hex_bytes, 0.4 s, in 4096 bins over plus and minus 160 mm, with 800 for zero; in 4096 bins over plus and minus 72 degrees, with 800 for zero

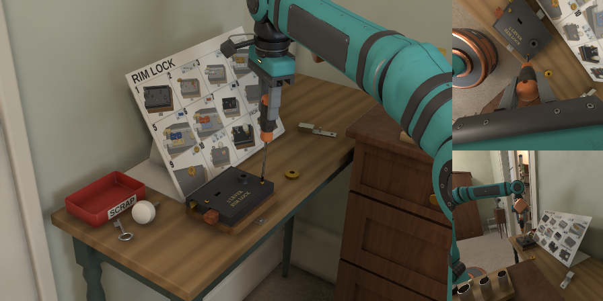R 88 499 1034, 0 100 0, -38 0 93, 31. Base. Camera 725, 0 50 87, 100 -1 0

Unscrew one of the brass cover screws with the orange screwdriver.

80F7DF8207F9800B82CB2800800800
